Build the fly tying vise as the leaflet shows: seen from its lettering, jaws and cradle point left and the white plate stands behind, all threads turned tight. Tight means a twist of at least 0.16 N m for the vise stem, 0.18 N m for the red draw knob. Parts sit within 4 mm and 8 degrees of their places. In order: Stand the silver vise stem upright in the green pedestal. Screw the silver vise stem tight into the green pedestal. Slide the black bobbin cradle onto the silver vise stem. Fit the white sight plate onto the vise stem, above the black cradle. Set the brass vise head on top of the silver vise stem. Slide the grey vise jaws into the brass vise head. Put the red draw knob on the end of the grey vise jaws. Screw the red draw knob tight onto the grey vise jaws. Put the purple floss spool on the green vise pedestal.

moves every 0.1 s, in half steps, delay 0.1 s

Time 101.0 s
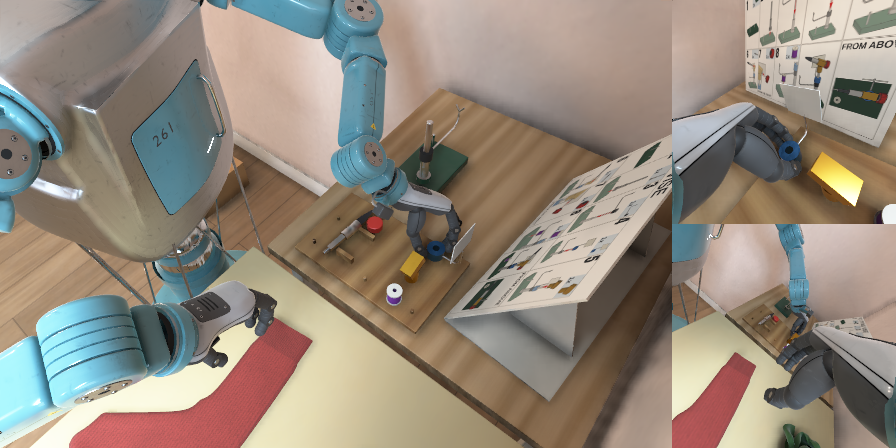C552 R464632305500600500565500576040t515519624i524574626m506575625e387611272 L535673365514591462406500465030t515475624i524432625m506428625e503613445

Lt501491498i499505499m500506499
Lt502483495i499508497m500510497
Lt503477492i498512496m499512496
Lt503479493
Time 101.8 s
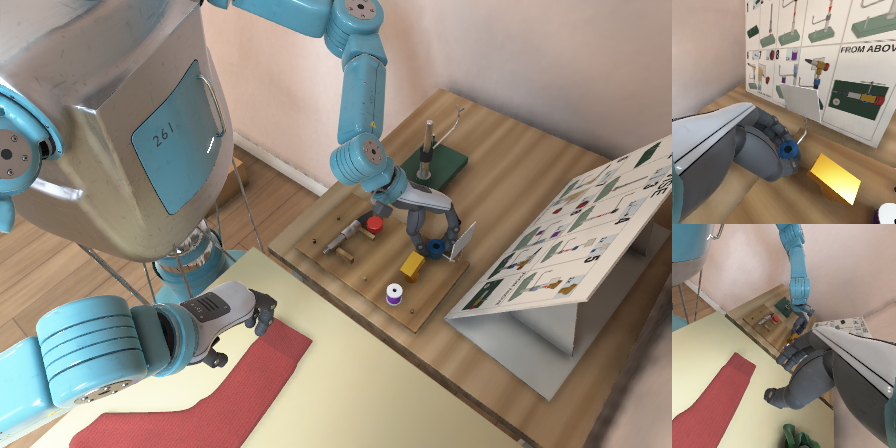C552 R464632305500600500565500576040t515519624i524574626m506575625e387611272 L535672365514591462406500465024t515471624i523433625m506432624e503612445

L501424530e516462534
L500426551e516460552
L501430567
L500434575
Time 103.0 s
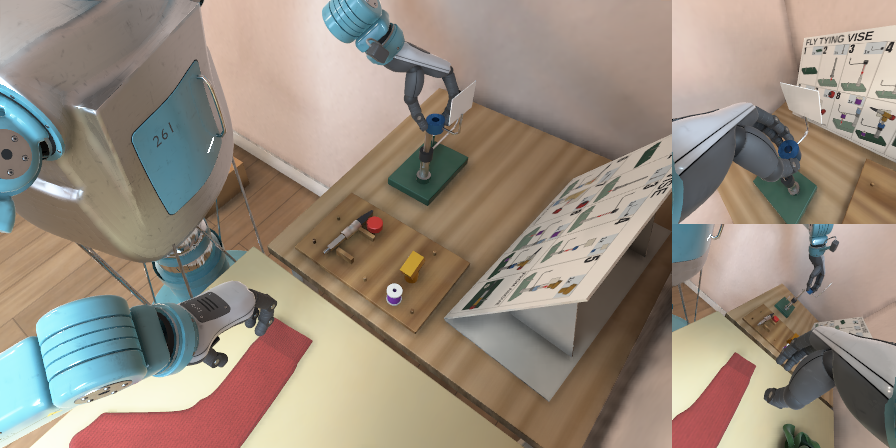C552 R464632305500600500565500576040t515519624i524574626m506575625e387611272 L535630403515591462407500464024t515471624i525434625m507432624e503590486

L501514520
hold
L500504502
hold
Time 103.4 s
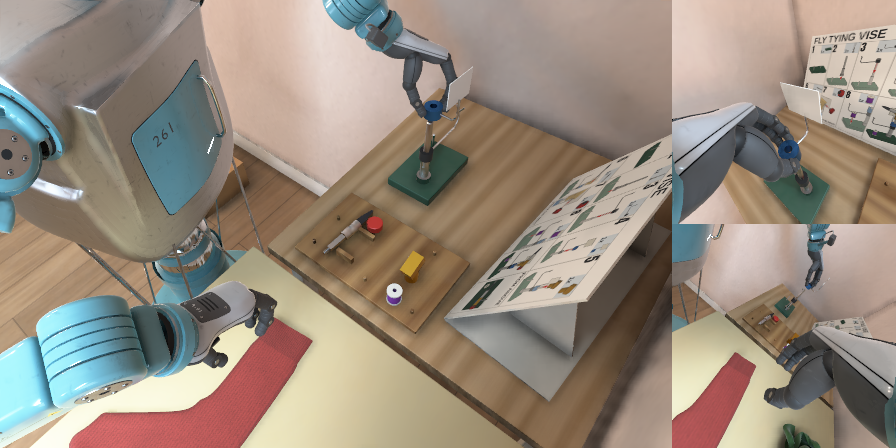C552 R464632305500600500565500576040t515519624i524574626m506575625e387611272 L535631409514591462407500464024t515471624i525434625m507432624e500590491

hold
hold
L500502498502496500500
L498506498502492502500
L495508497502490502500
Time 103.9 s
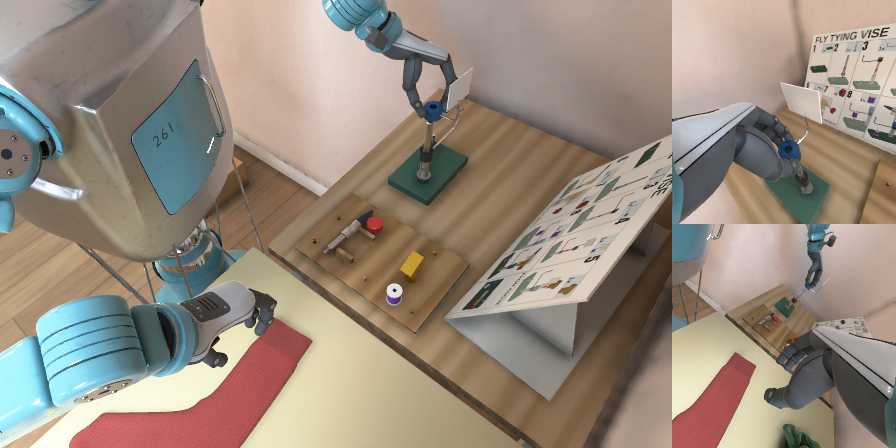C552 R464632305500600500565500576040t515519624i524574626m506575625e387611272 L535631409515591462407500463024t515471624i525434625m507432624e501590491

L496510499502490502500t505479493i497513496
L498510498502492502500
L500510498
L500510500
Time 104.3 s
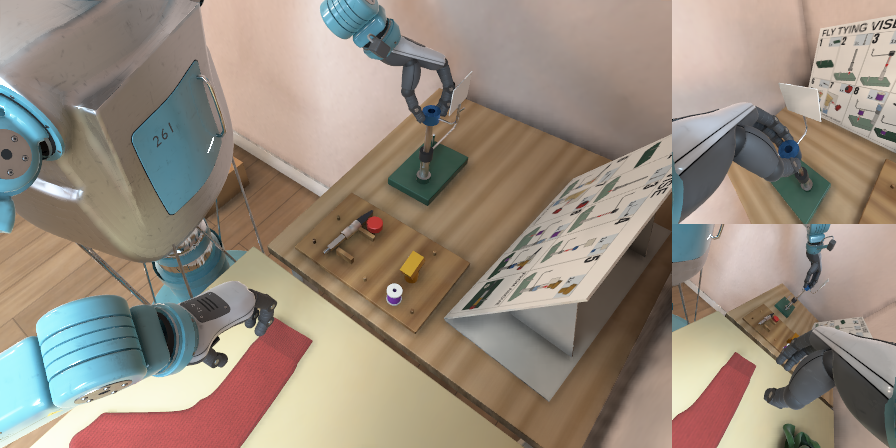C552 R464632305500600500565500576040t515519624i524574626m506575625e387611272 L535633408516592465410500457024t517472624i524433625m507433624e502591488

L500510500
L500510500
L500510500
L500508500t501478493m499508498
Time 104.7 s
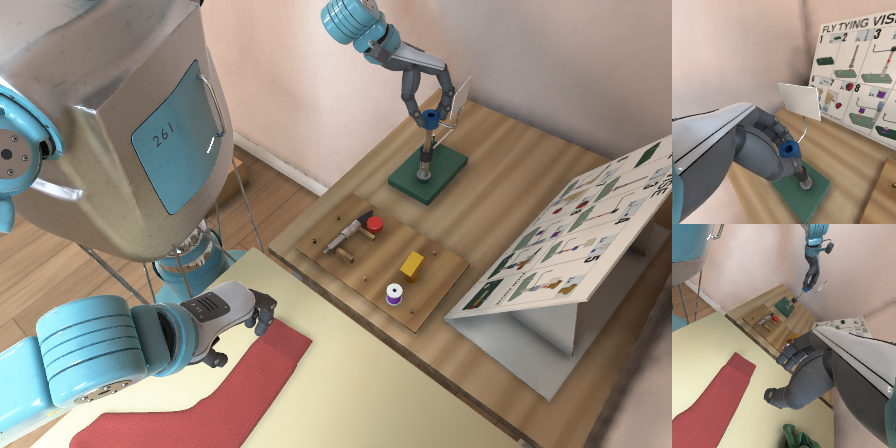C552 R464632305500600500565500576040t515519624i524574626m506575625e387611272 L535635408516592465410500457024t517472624i524433625m507433624e502592487

L500504500
hold
hold
L500518500e500500500
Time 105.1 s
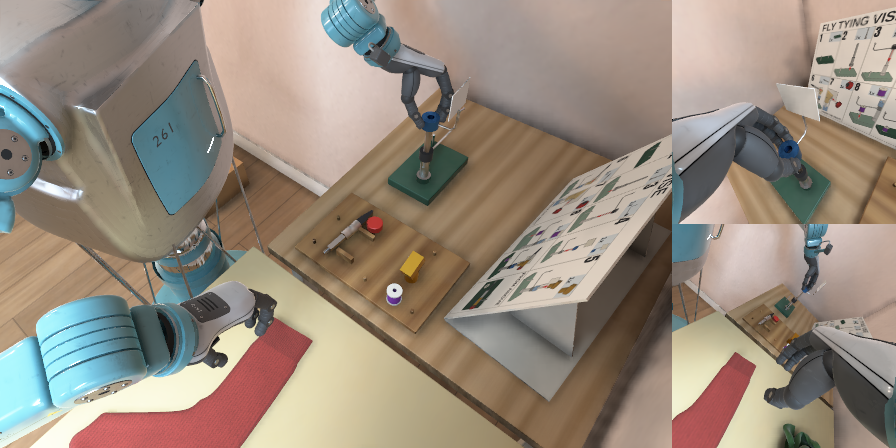C552 R464632305500600500565500576040t515519624i524574626m506575625e387611272 L535636408516592465410500457024t516472624i524433625m506433625e502593487

L500538500
L500552500
L500556500
L500550502
